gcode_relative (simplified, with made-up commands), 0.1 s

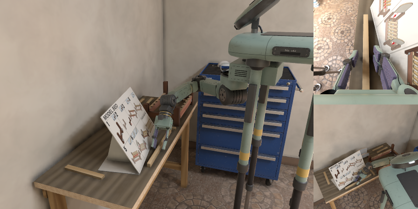R 483 298 29, -18 66 -73, 97 25 0, 40. Base. Camera -106 1187 660, 52 -77 -36, -83 -55 -2

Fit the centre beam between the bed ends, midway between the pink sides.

G91 G1 X0.0 Y0.0 Z0.0 A0.0 B0.0 C0.0 S0.0
